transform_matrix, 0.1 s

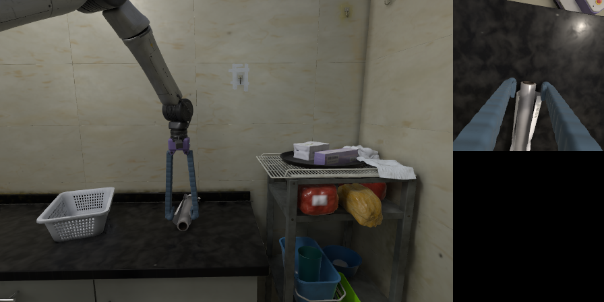R 316 -768 76, 4 -3 -100, 68 73 0, 68. Camera -461 -223 489, 69 -71 -17, -72 -69 -1
matrix: -0.729 0.683 0.037 0.316 0.683 0.730 -0.028 -0.768 -0.046 0.005 -0.999 0.076; gripper: 0.068

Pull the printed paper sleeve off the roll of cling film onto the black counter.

matrix: -0.730 0.683 0.028 0.313 0.683 0.730 -0.018 -0.764 -0.033 0.006 -0.999 0.068
